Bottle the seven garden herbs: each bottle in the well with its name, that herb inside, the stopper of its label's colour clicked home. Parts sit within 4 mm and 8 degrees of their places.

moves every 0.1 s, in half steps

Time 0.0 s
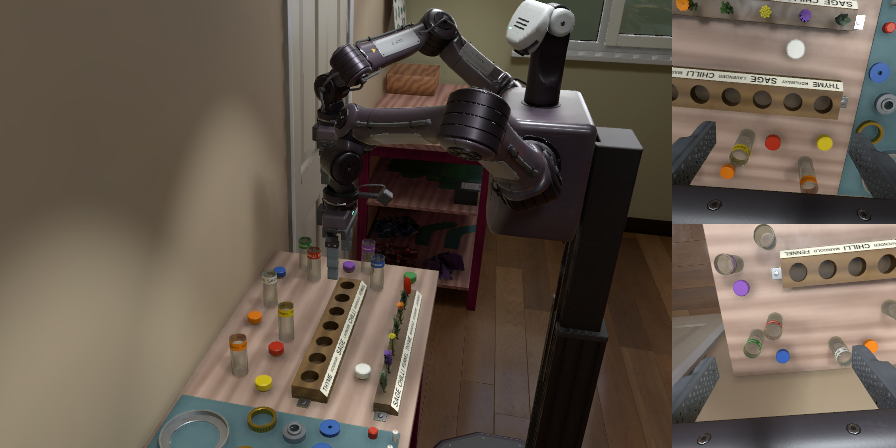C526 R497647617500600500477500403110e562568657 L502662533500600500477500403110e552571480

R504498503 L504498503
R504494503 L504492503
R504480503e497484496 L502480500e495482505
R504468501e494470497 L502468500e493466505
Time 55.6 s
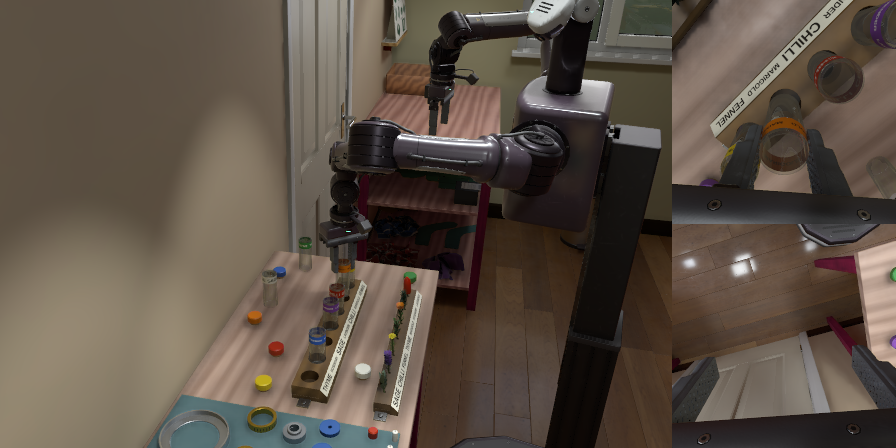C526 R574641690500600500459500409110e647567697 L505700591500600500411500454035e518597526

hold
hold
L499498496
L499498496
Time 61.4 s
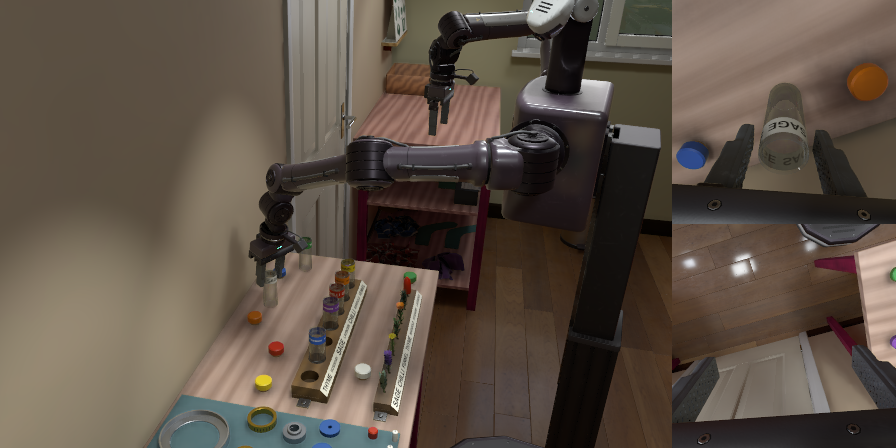C526 R573641690500600500459500409110e648567697 L458711595487599512432500427041e517611540

L502496498502500500460
hold
L510486485
L525466467500502500500
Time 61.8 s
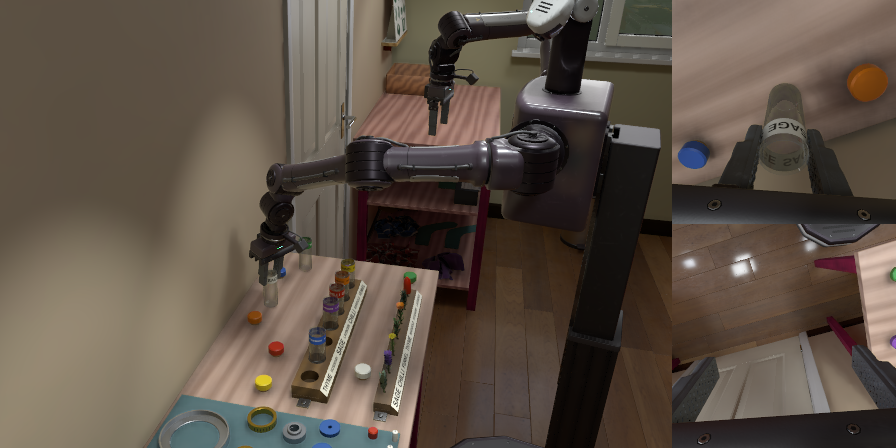C526 R573641690500600500459500409110e648567697 L459710595487598512432500427035e517610538

L539448445500506500500
L551444427500508500500
L559446418500508500500e514460403
L559446418500508500500e525462403
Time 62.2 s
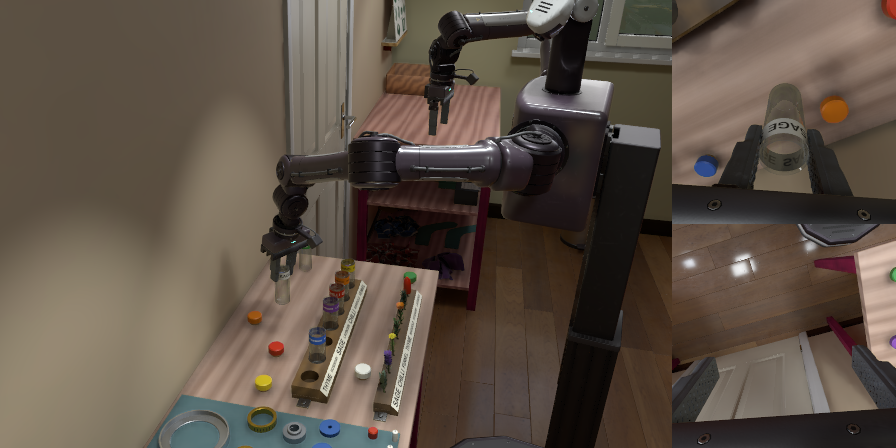C526 R574640689500600500459500409110e648567697 L469699580487598513428500431035e519600516

L558448420500506498500e532472406
L561450418498506498500e540478407
L561458416498508500500
L562474412500508500500
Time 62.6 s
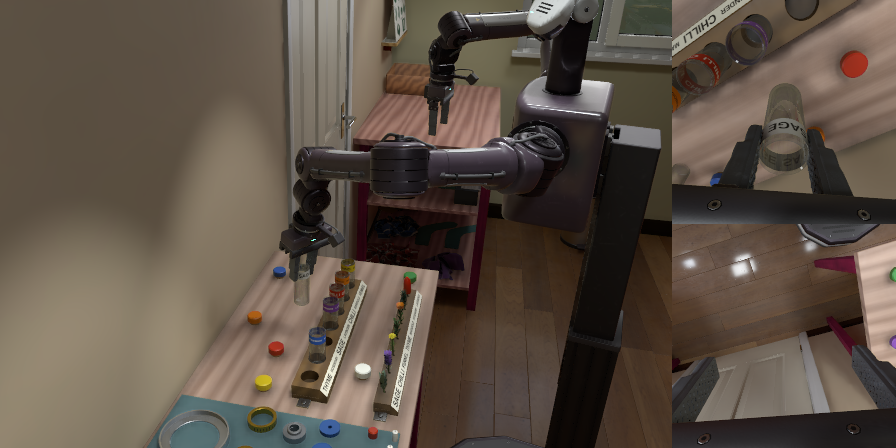C526 R573641689500600500459500409110e647567697 L480689565488598514425500434035e528596493

L558504420500508498500
L548544432500508498500
L536564451498506500500
L521558471500504500500
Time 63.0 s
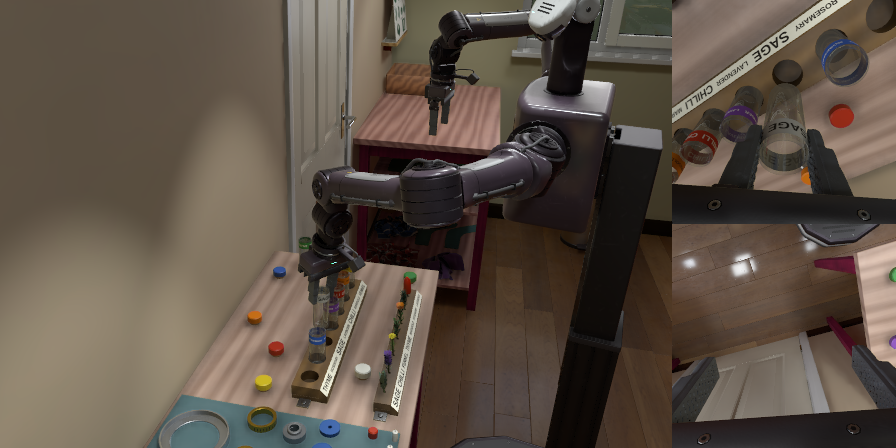C526 R574640689500600500459500409110e647567697 L492694548489598514421500439035e538601480

L512538486500504500500
L507516493
hold
hold
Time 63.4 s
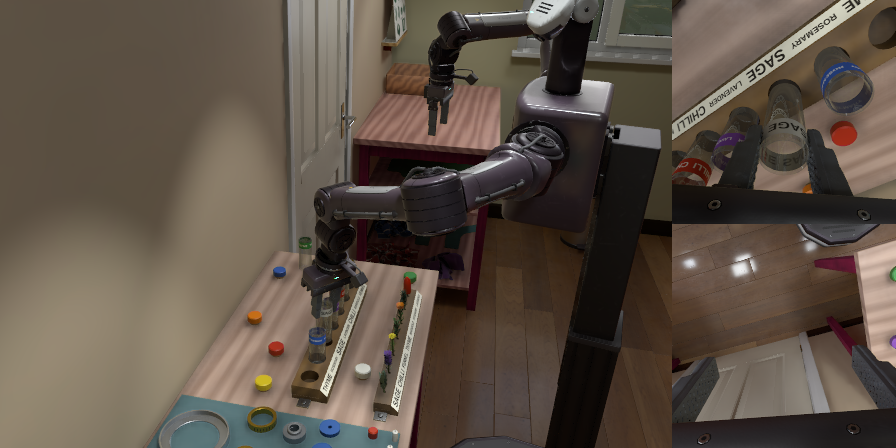C526 R573641689500600500459500409110e647567697 L494701545489598514420500440035e539603478

hold
hold
L500498502
L499498504
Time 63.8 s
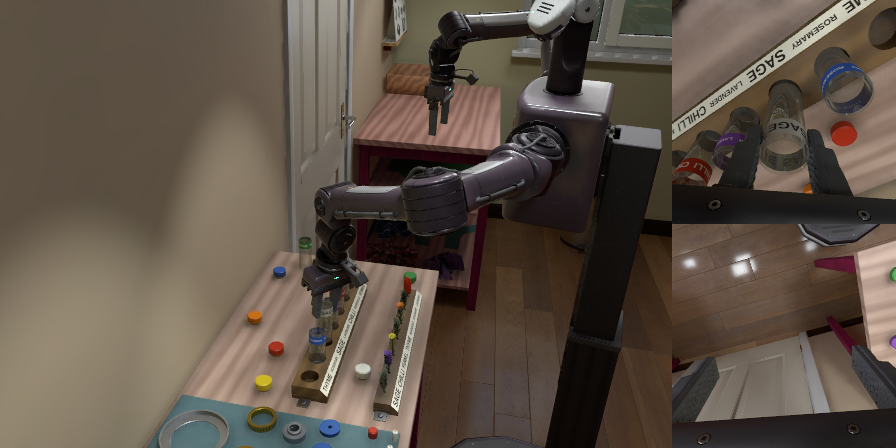C526 R573640689500600500459500409110e647567697 L494701546489598514420500440035e539603478

hold
hold
hold
L504502499
L504506499498500498500
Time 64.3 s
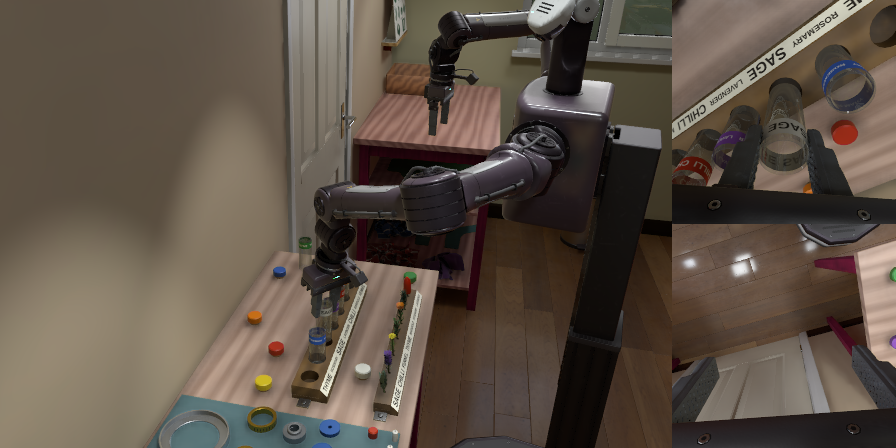C526 R573640689500600500459500409110e647567697 L494701546489598514420500440035e539603479

L502516498
L502526500
L502530498
L502526498
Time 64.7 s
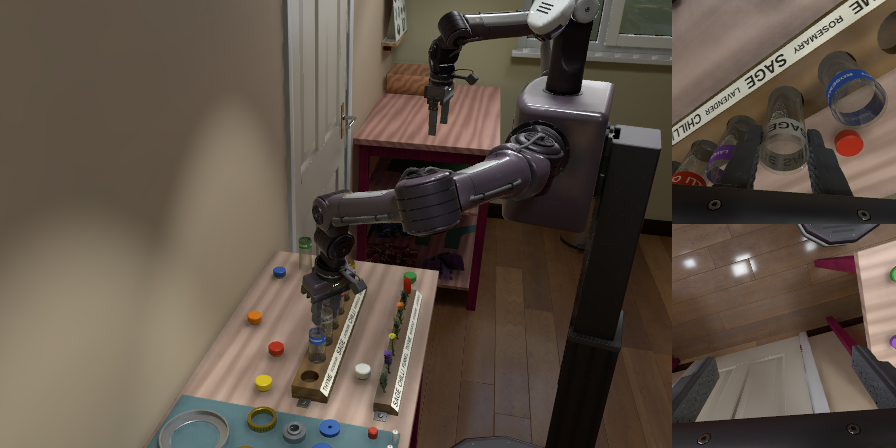C526 R573641689500600500459500409110e647567697 L494706546491599514420500440035e537604481

L504514499
hold
L502498500
hold
L502498500500500500521
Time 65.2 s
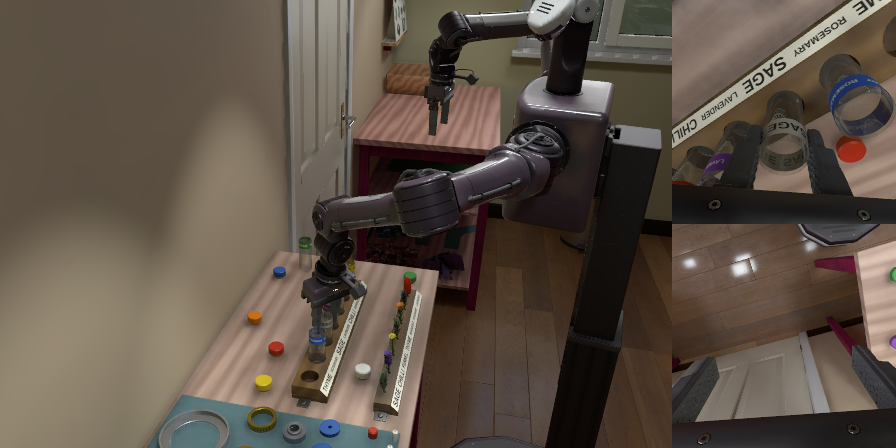C526 R573640689500600500459500409110e647567697 L494709546490599514420500440035e536605481

hold
hold
hold
hold
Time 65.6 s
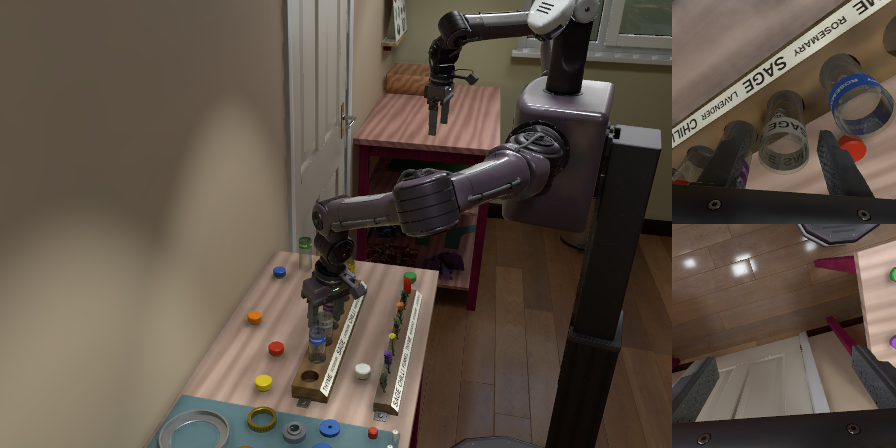C526 R573640689500600500459500409110e647567697 L494709546491599514420500440056e536605481

hold
L502494500
L502468502
L501444510
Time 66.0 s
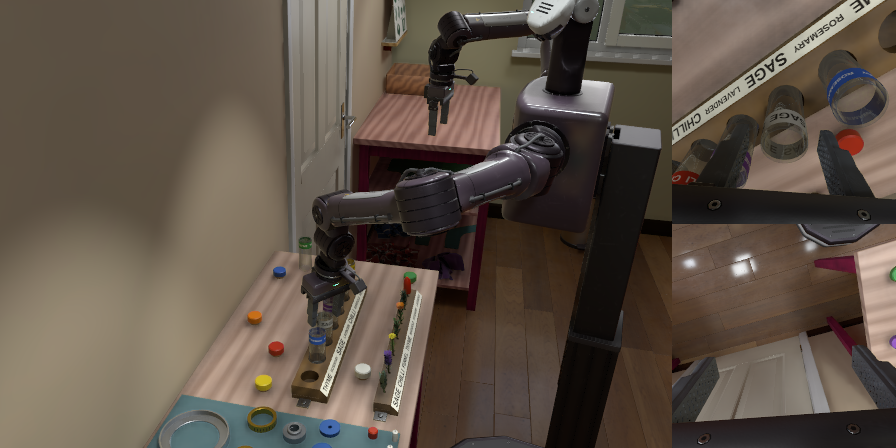C526 R573641689500600500459500409110e647567697 L494706546490599514420500440056e537604480

L495452544
L490472581
L485488599
L485496603500500502500
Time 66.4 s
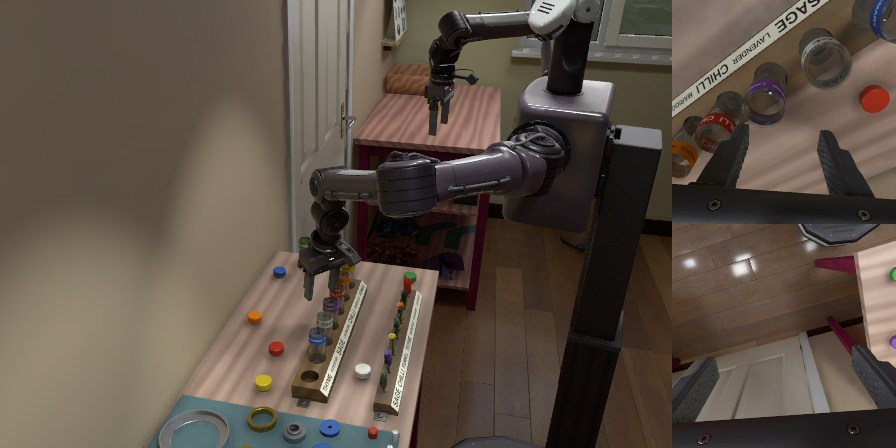C526 R573641689500600500459500409110e647567697 L491699564490599513420500440056e529601491

L487500601
L487498601e457498597
L489500599e465494596
L487500599
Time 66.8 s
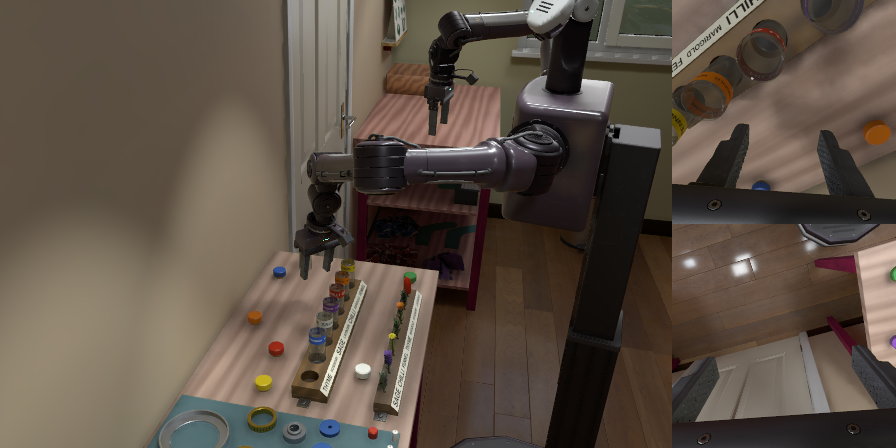C526 R574641689500600500459500409110e647566697 L487699587490599513420500440056e520601511

L485502599
L485500601
L485502599
L486502597
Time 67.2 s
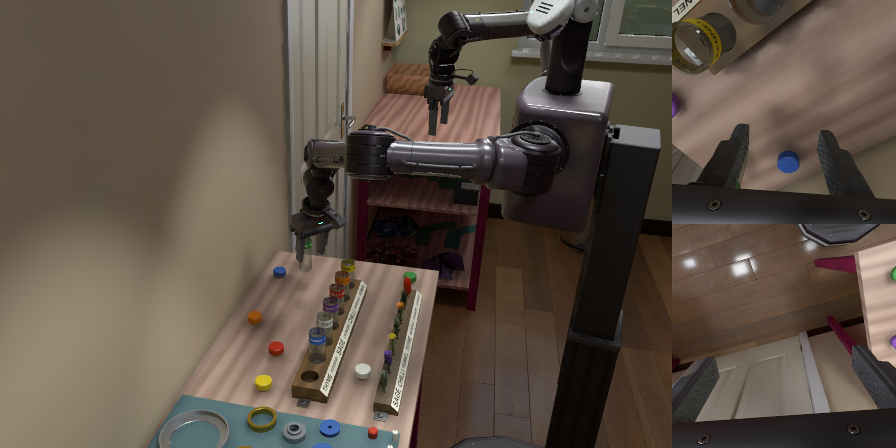C526 R573641690500600500459500409110e647567697 L484700610490599513420500440056e517603533

L486502597e512510611
L486500597
L486500597502498502500
L487502589
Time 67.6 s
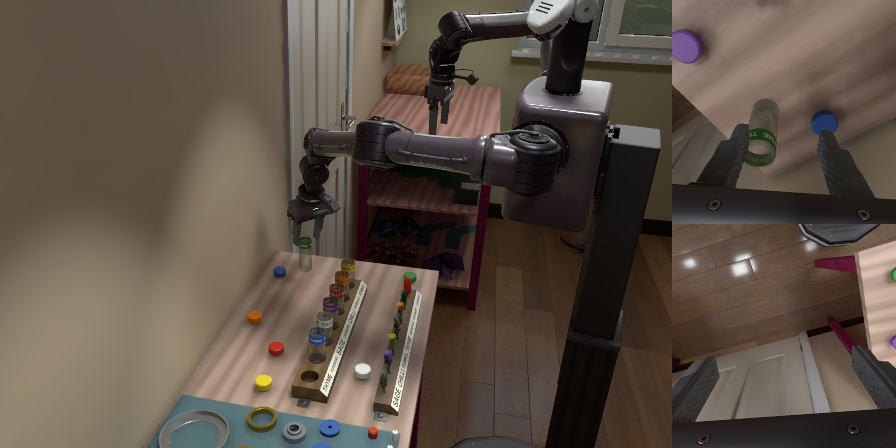C526 R574641690500600500459500409110e647567697 L481701629490599513420500440056e522607558

L489504571
L493504549
L496502524
hold
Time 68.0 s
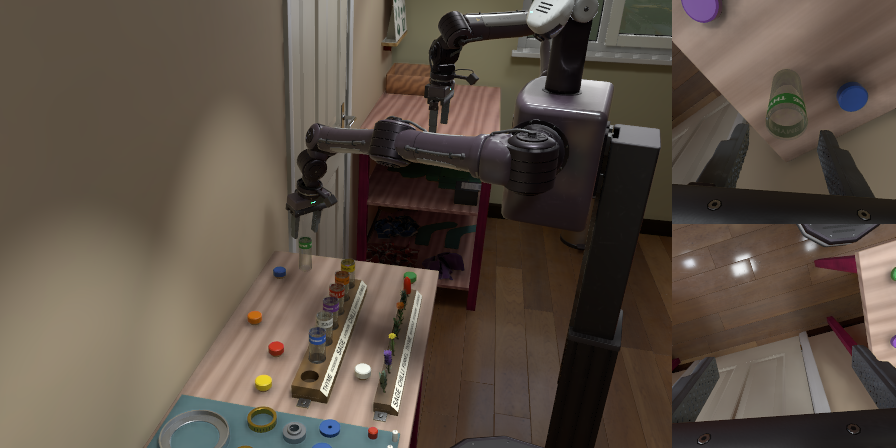C526 R574641690500600500459500409110e647567697 L479702643489599513420500440056e531612576

hold
hold
hold
hold
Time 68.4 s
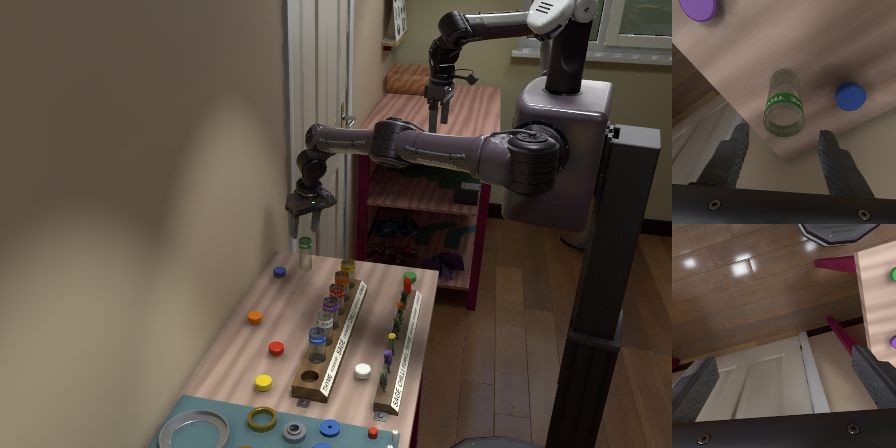C526 R573641689500600500459500409110e647567697 L478702642489598514420500440056e531612576

L505496495
L505496491
L506498489
hold
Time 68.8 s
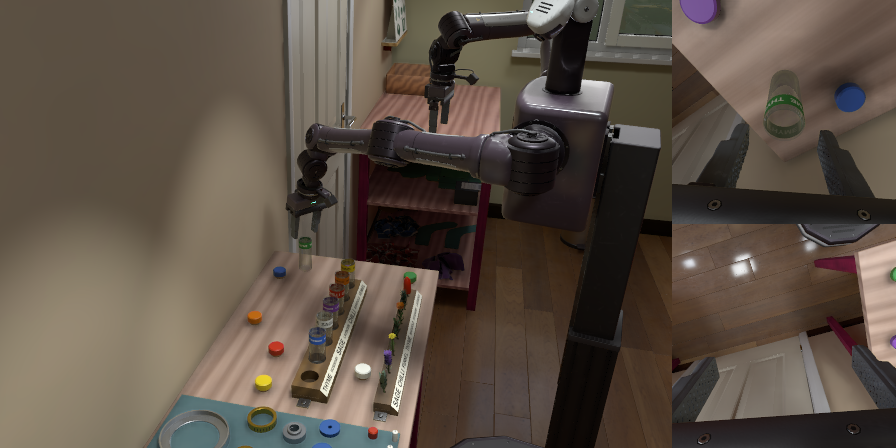C526 R574641690500600500459500409110e647567697 L479702642489598514420500440056e530612574

hold
hold
L505520495500502500500
L505542495
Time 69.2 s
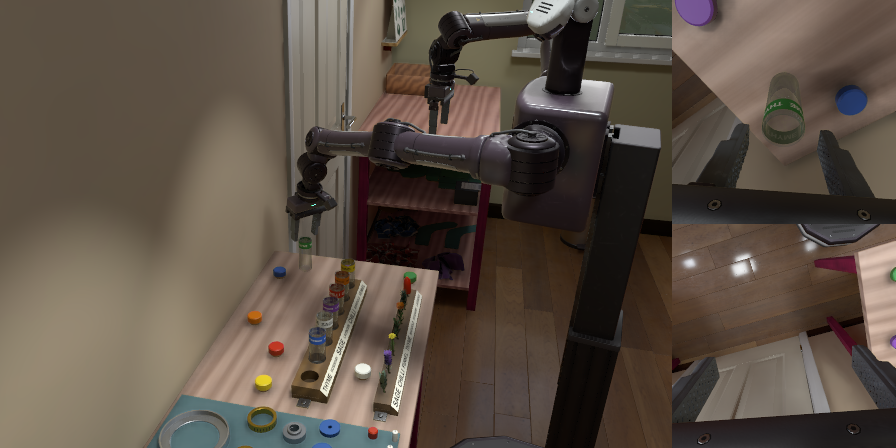C526 R574641690500600500459500409110e647567697 L479705642489598514420500440056e531613575

L505544497
L505532497
L505516495
hold
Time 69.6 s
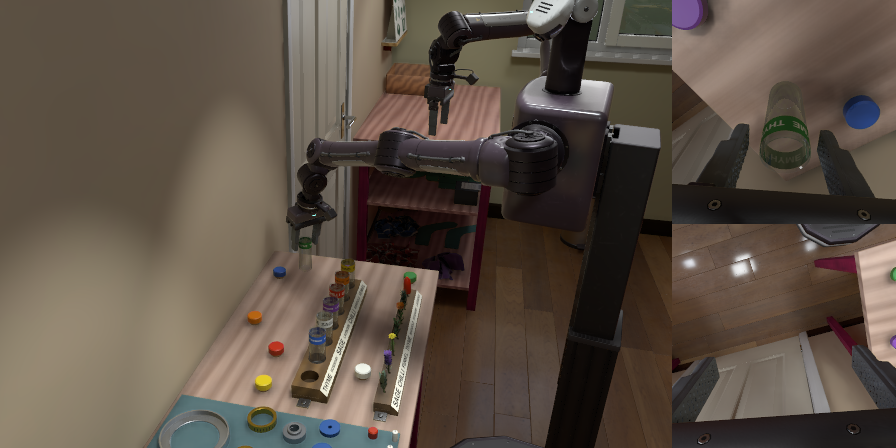C526 R574641690500600500459500409110e647567697 L479711642489598514420500440056e535619579

hold
hold
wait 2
L505496491
hold
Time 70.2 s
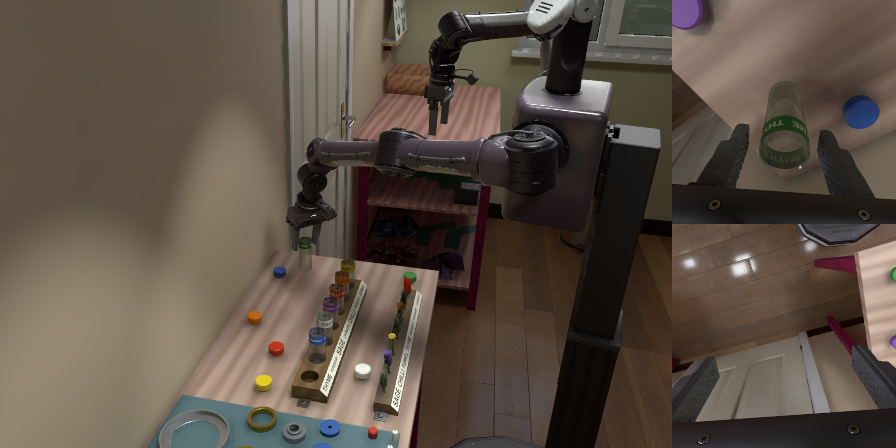C526 R574641690500600500459500409110e647567697 L479711642489598514420500440056e534619578

hold
hold
hold
L505498493500500498460
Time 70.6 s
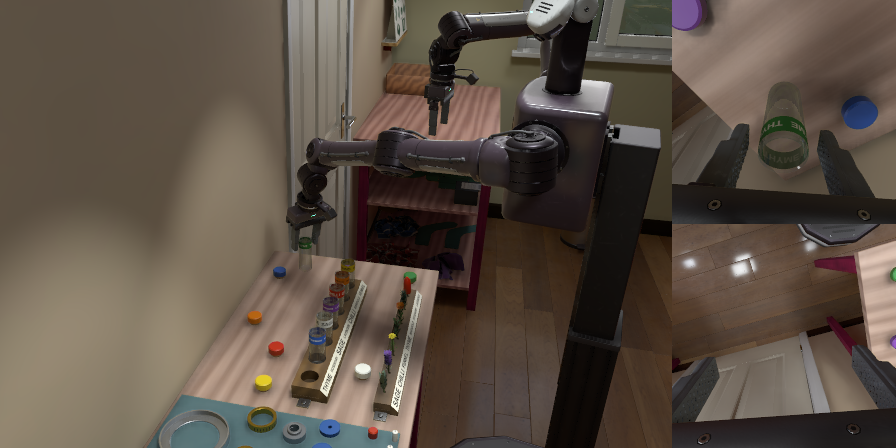C526 R574641690500600500459500409110e647567697 L479711642490598514420500440056e534619578

L505498493500500498460
L505498495502500500460
hold
L505496493500500500460
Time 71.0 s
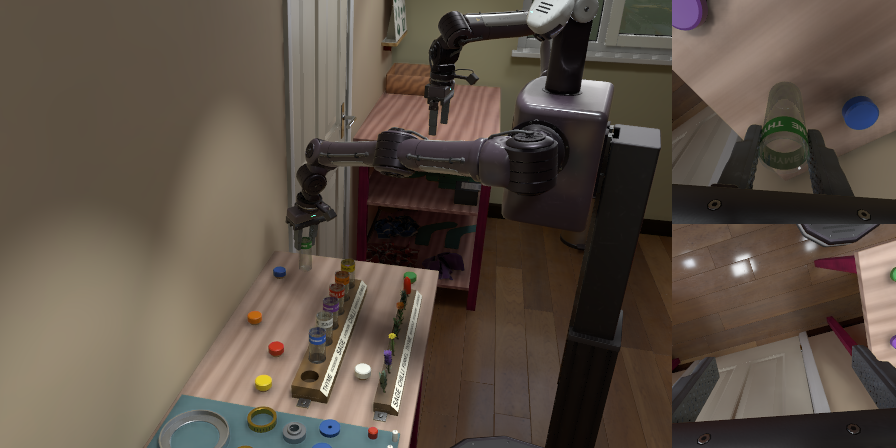C526 R574641690500600500459500409110e647567697 L479711642490598514420500440035e534619578

L505496493500500500464
L506494489
L506476471
L506456448500500500500
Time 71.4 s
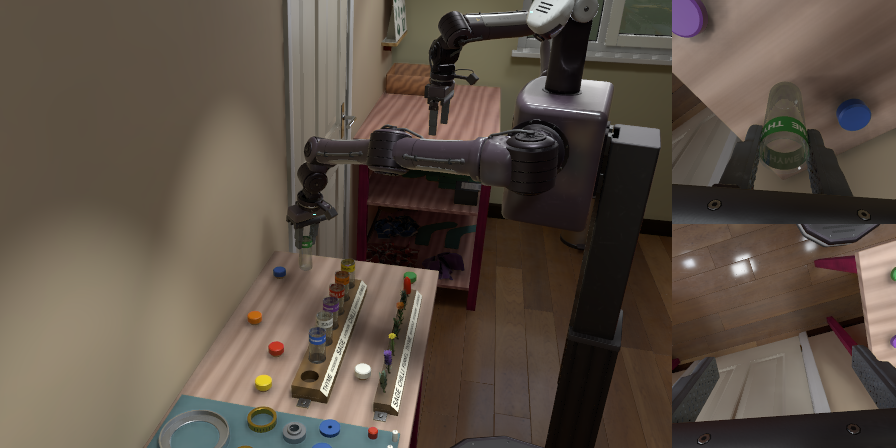C526 R574641690500600500459500409110e647567697 L479708638489598514420500440035e530616573

L506452418e440450400
L509460398
L512466393
L512468395
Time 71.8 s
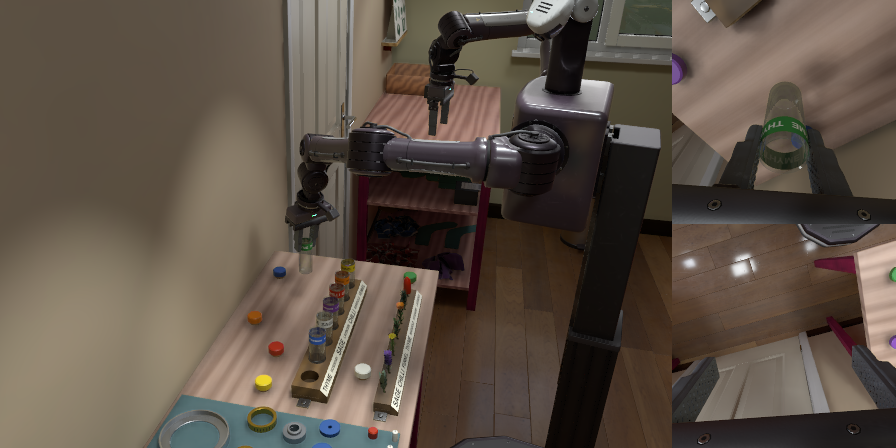C526 R573640689500600500459500409110e647567697 L480700620489598514420500440035e518606546

L509468396
L509468396e498474403
L510468394e506476404
L510470392e514478407
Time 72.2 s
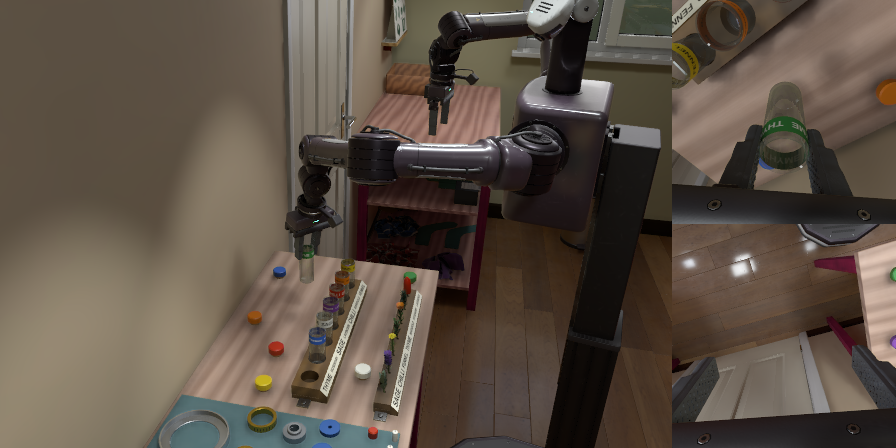C526 R574641690500600500459500409110e648567697 L482692594489598514420500440035e518601522

L508470394
L508468394
L508468394
L507470396
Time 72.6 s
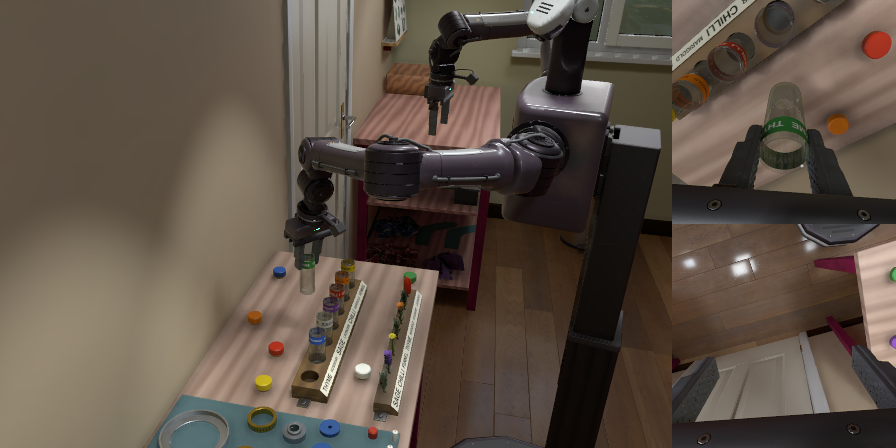C526 R573640689500600500459500409110e647567697 L483686570490598514420500440035e524598500

L507470396
L507472396
L508478394e550504433
L508486392e554506437
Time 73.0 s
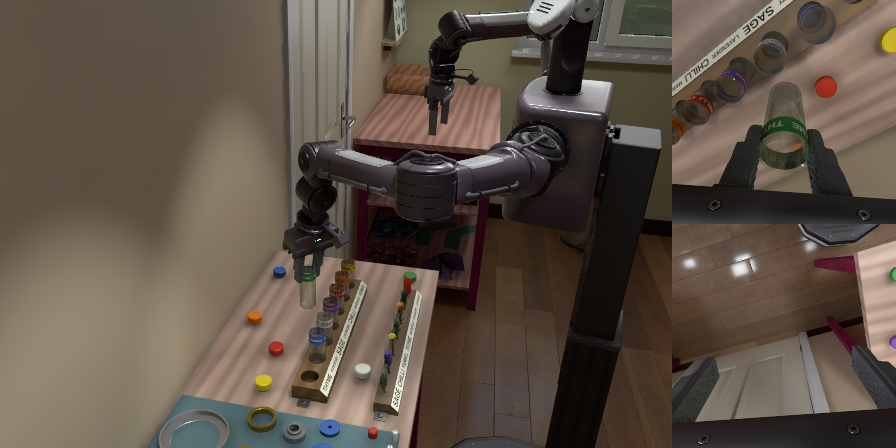C526 R573640689500600500459500409110e647567697 L484680547490598514420500440035e536599482

L508492392
L508500392
L507514398
L508532408
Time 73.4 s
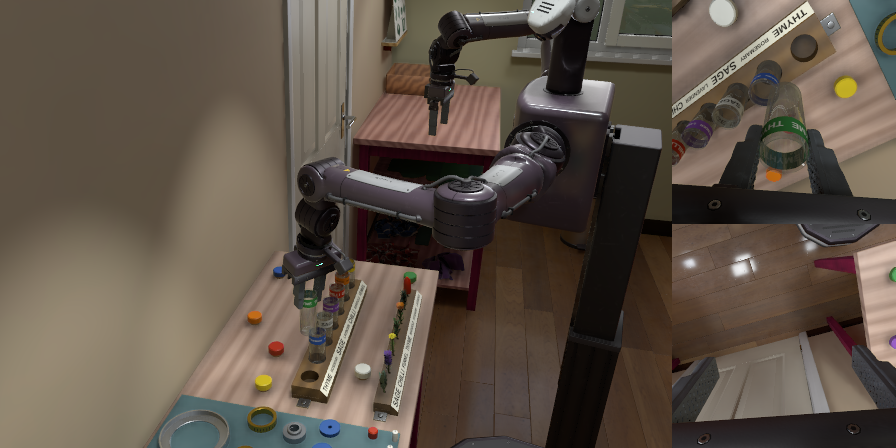C526 R573640689500600500459500409110e647567697 L486682526490598515420501440035e549604470

L506560432
L504580460
L503574480
L503554492
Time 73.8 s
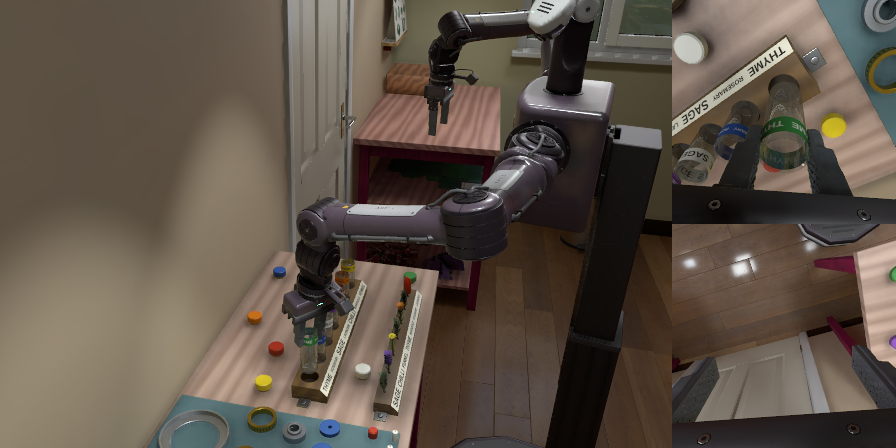C526 R573640689500600500459500409110e647566697 L486699515490599514420501440035e553607467

L504526499
hold
hold
hold
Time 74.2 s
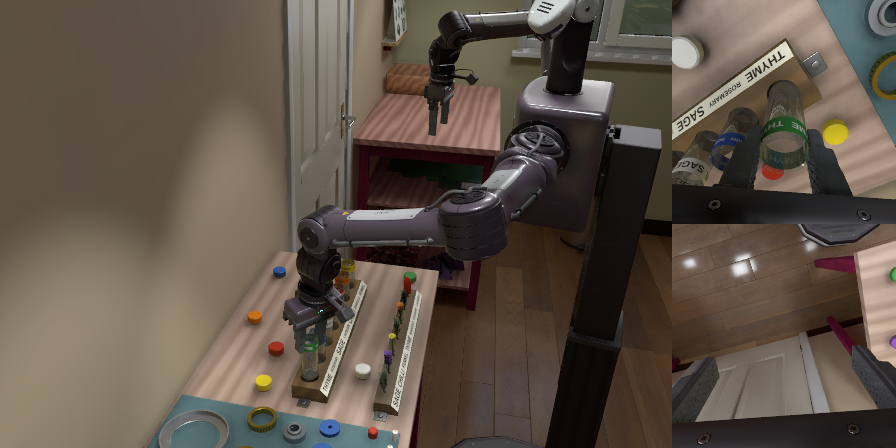C526 R573640689500600500459500409110e647567697 L486701515490598514420500440035e553607468

hold
hold
L502498502
L501498506
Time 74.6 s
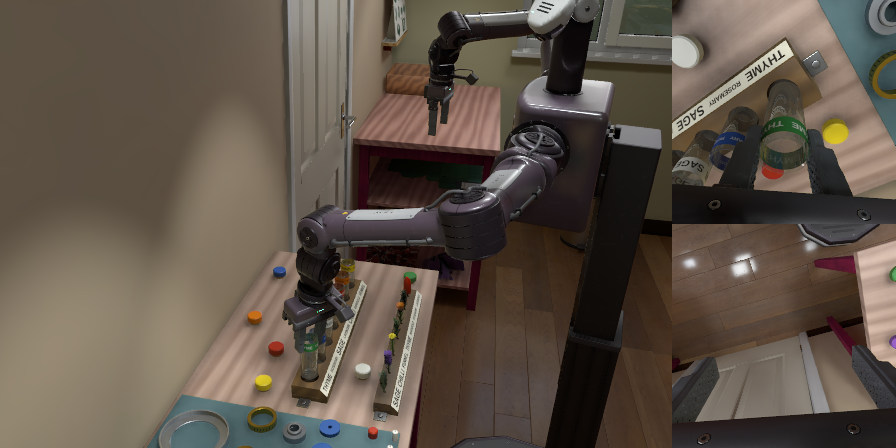C526 R573640689500600500459500409110e647566697 L486701515490598514420500440035e552607468

L501498508
hold
hold
L504500499
L506506499
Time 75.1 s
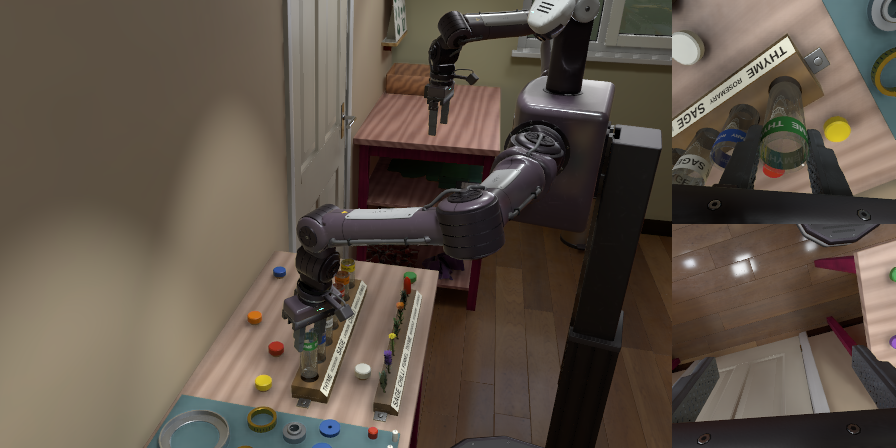C526 R573640689500600500459500409110e647566697 L486701516490598514420500440035e552607468

L506516499
L502526500
L502528500500500502500
L502526500
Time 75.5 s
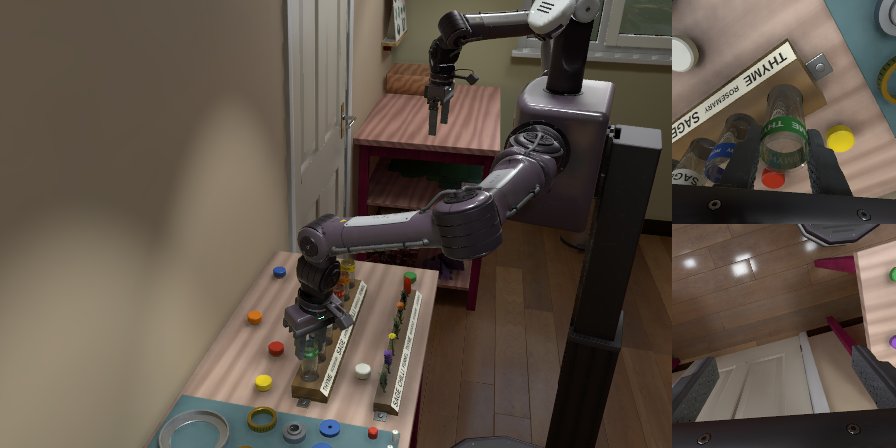C526 R573640689500600500459500409110e647566697 L486706516490598514420500440035e551608469

L502514500
hold
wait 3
L502498500500500500511
hold
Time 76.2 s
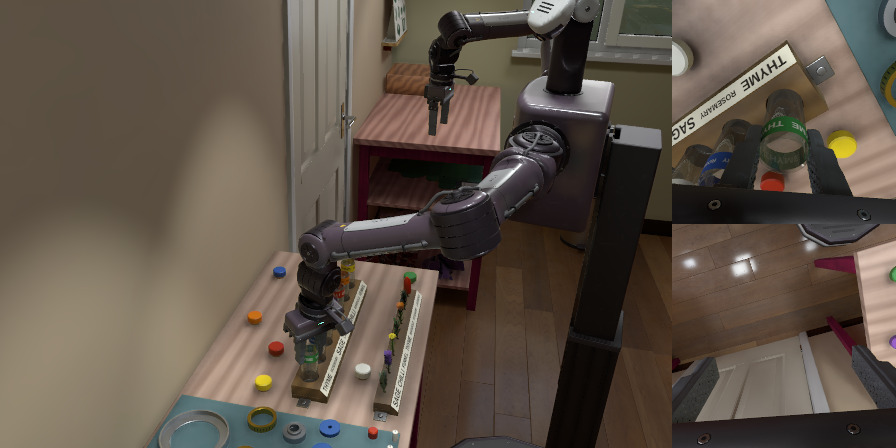C526 R573640689500600500459500409110e647566697 L486709516489598514420500440035e550608469

hold
hold
hold
hold
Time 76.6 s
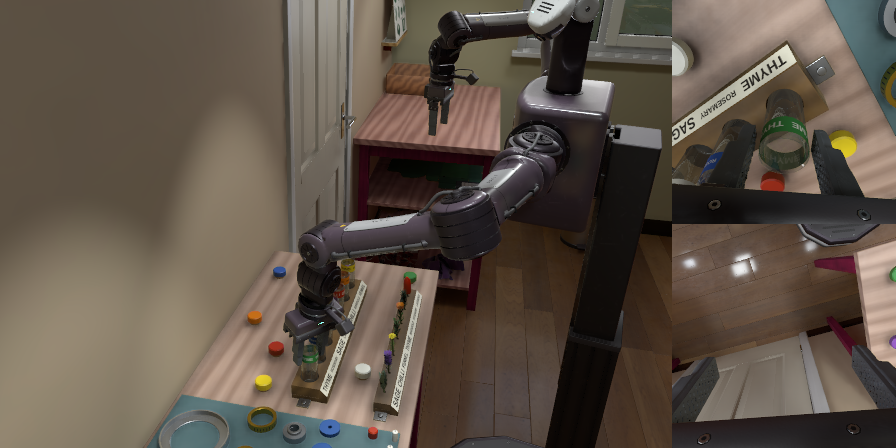C526 R573640689500600500459500409110e647566697 L486709516489598514420500440046e550608469

L504482501
L506454501
L529446494500504498500
L567464484501510496500
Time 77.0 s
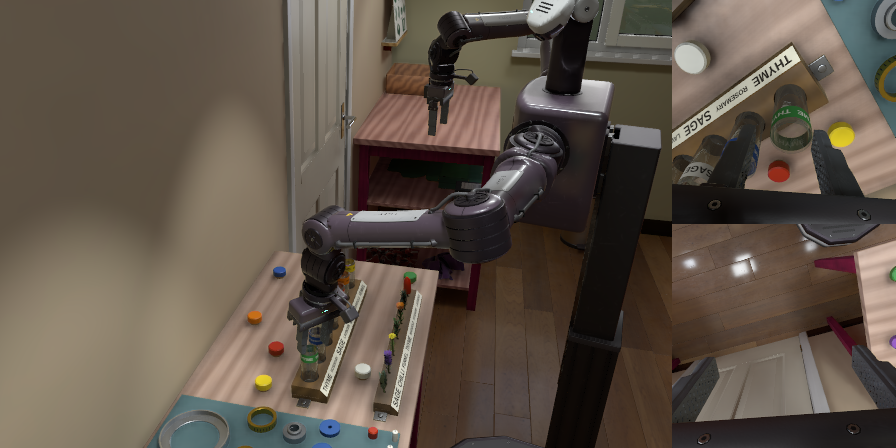C526 R573641689500600500459500409110e647566697 L491700515491599514418501442046e554608467

L592488477499512496500e568518468
L599502476499512496500e573526472
L599512476501512494500
L596514478501512494500
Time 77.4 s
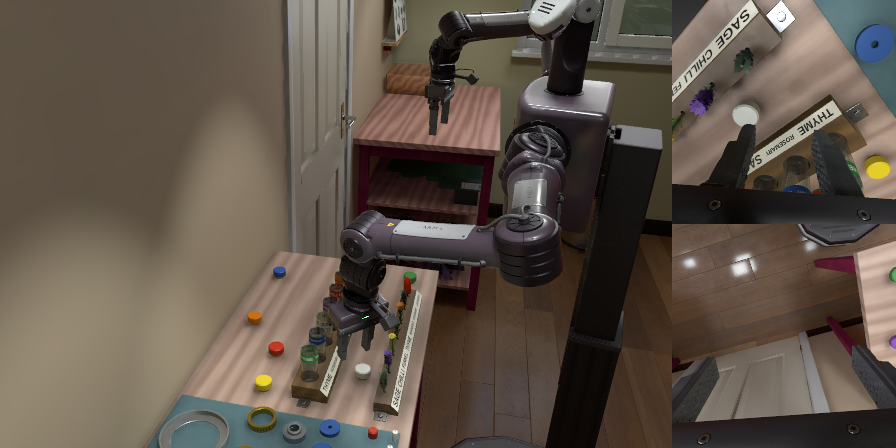C526 R574640689500600500459500409110e647567697 L512701509495599515413504450046e572613459

L586516480499512494500e561496485
L565514485501510496500e542490492
L540510490e527496496
L517502496e510504499
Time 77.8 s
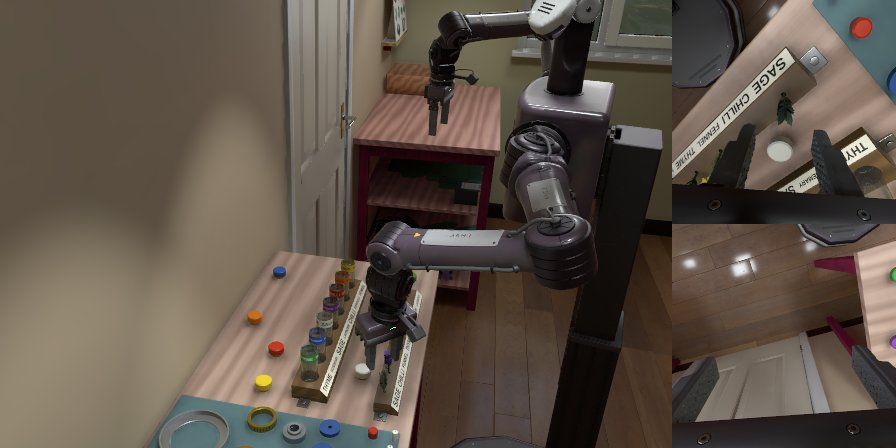C526 R573641689500600500459500409110e647567697 L524704506498599515411506455046e583612457

L504498499
hold
L502500500
L504508501500500500484
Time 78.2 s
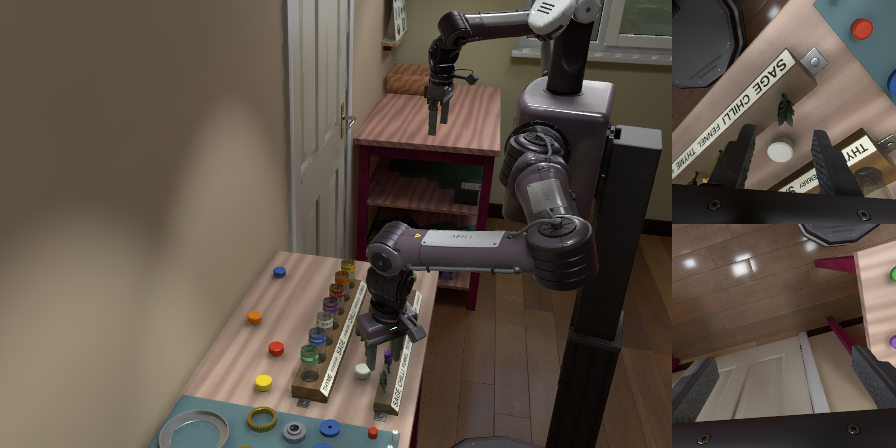C526 R573640689500600500459500409110e647567697 L524704506499599516411506455046e584613457

L504522499
L504528499500500498500
L504526499
L504518499
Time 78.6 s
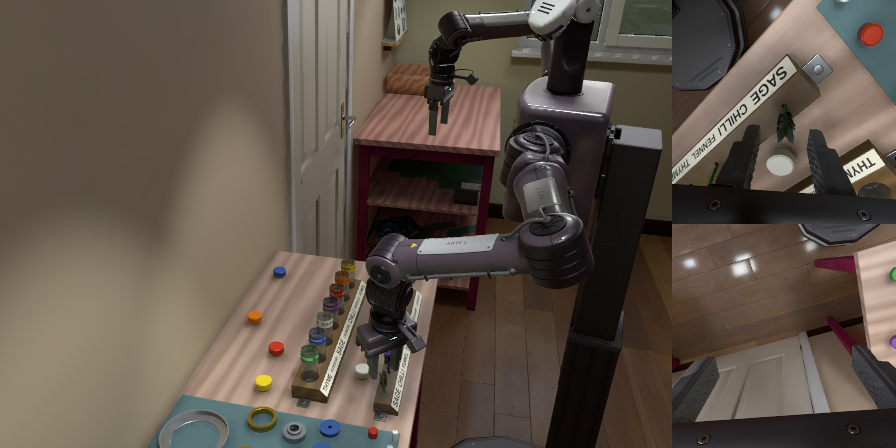C526 R573640689500600500459500409110e647567697 L525710506500599516411507455031e581612457

hold
hold
hold
hold
hold
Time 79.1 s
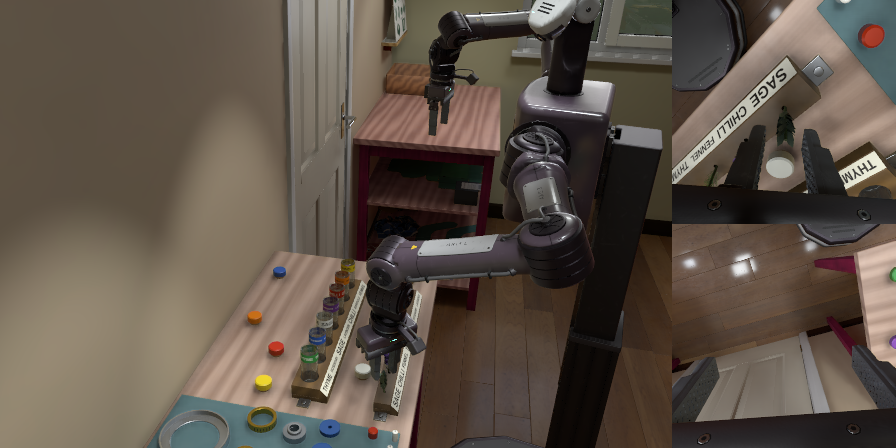C526 R573640689500600500459500409110e647567697 L525711506499599516411507455030e581612457

L502500500500500500497
L502500500500500500496
hold
hold
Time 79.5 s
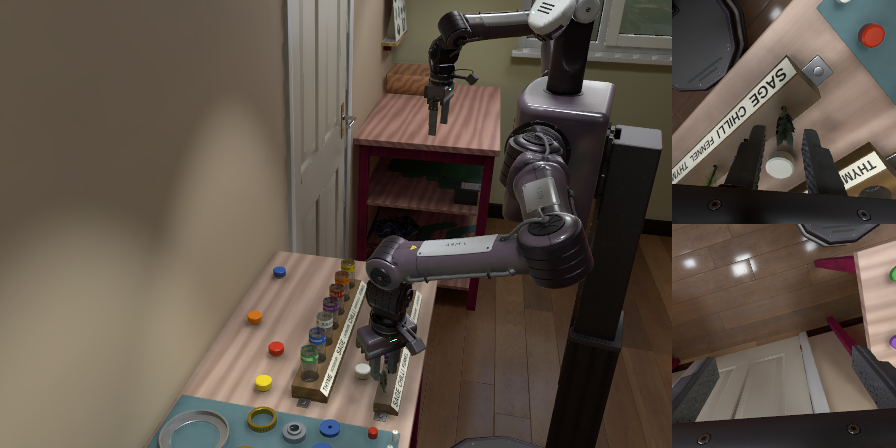C526 R573640689500600500459500409110e647567697 L525711506500599516411507455030e581612457

hold
L502498500500500500497
hold
L502498500500500502497
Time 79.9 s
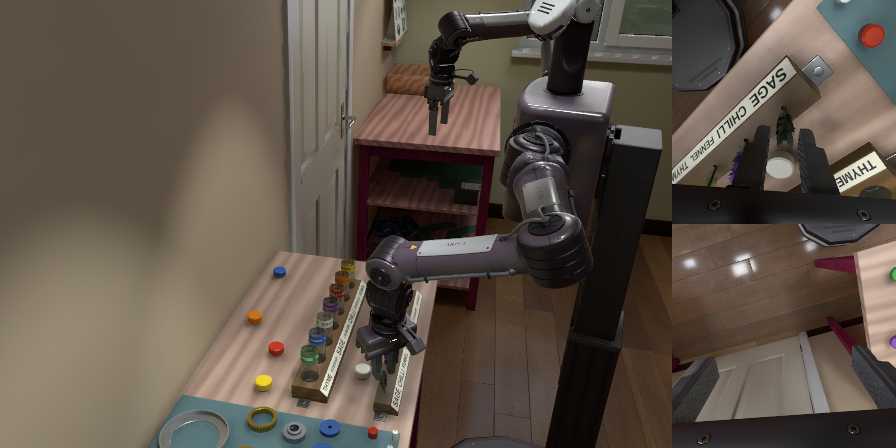C526 R573640689500600500459500409110e647567697 L525711506500599516411507455020e581612457

hold
L502498500500500500497
hold
hold
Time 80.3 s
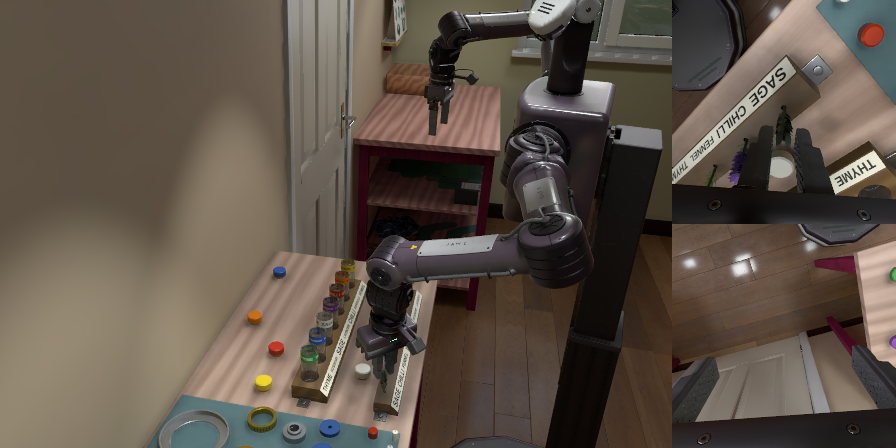C526 R573640689500600500459500409110e647567697 L525711506499599516411506455017e581612457

L502494500
L497466504
L490438515500500502497
L471436542500502502509
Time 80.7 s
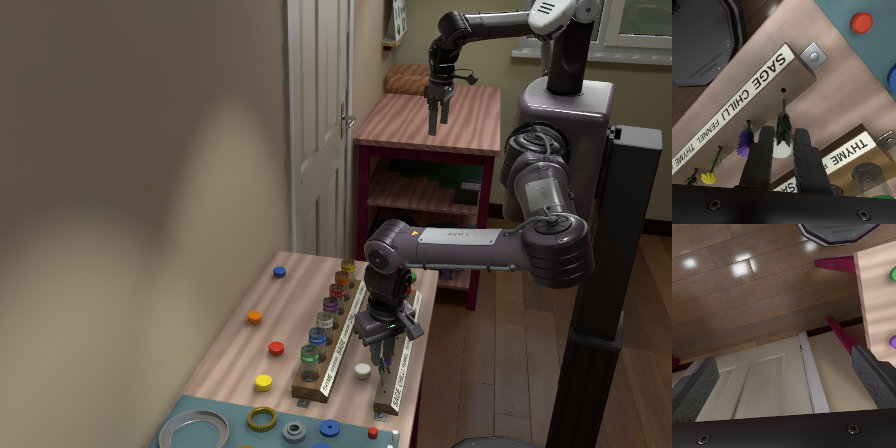C526 R573640689500600500459500409110e647567697 L523704507499599516411506455016e582612457

L452444566500502502497
L442450578500500502492
L440452580499500504500
L444454581501500504497
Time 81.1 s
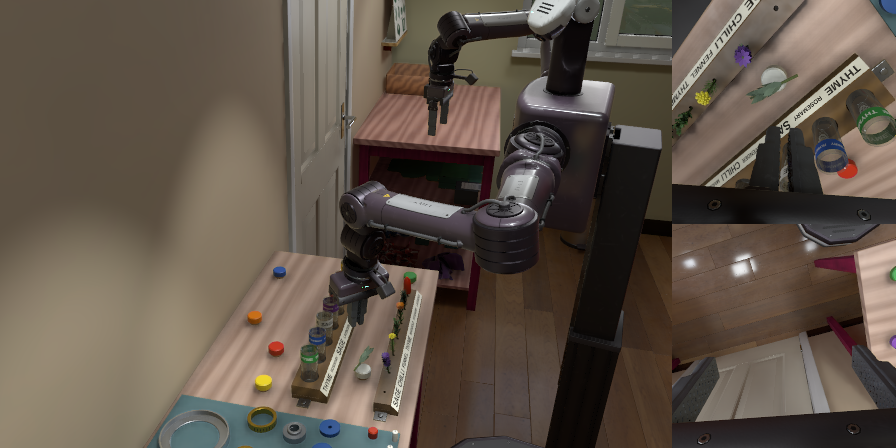C526 R573641689500600500459500409110e647567697 L511692524497599515410504456006e564609462

L446454577501500504509
L466468550
L491488517
hold
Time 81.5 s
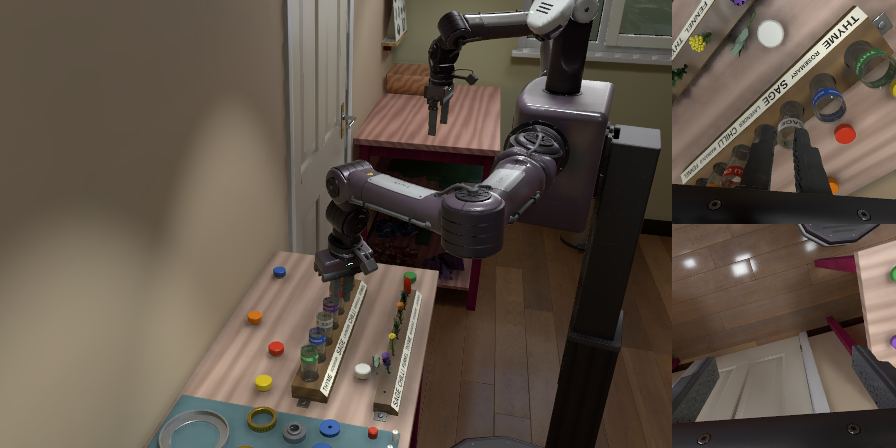C526 R573641690500600500459500409110e647567697 L503686535495599516410502455015e553607468

L502498498
hold
L508502501500500500515
L530514502
